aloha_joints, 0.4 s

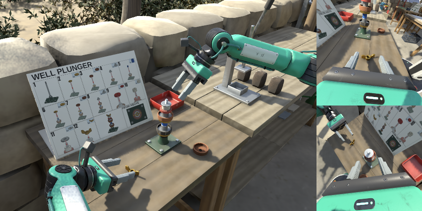R joints 89 3 -73 68 -92 71 -10, 684 175 222, 16 54 -83, 96 -28 0, 56. L joints 56 68 -67 73 151 -73 82, 612 425 49, 17 -91 -38, -98 -18 -1, 63. Torso joints 583. Camera 87 671 654, 69 -48 -54, -54 -84 5
[0.970, 1.186, -1.172, 1.271, 2.640, -1.266, 1.439, 0.57, 1.556, 0.051, -1.277, 1.181, -1.597, 1.247, -0.176, 0.51, 0.583]

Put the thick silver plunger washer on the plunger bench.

[0.970, 1.186, -1.172, 1.272, 2.640, -1.265, 1.439, 0.57, 1.537, -0.041, -1.298, 1.059, -1.613, 1.211, -0.216, 0.51, 0.583]
